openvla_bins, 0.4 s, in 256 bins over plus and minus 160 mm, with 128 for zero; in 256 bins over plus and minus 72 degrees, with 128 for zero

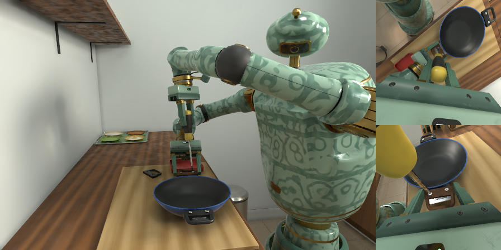R -3 156 831, 6 71 -70, -100 3 -5, 71. L -2 -11 832, 11 99 0, -66 7 -75, 29. Base. Camera 384, -1 -98 -19

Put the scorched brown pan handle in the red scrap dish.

128 127 128 128 128 128 142 133 118 110 141 177 137 45 128 128 128
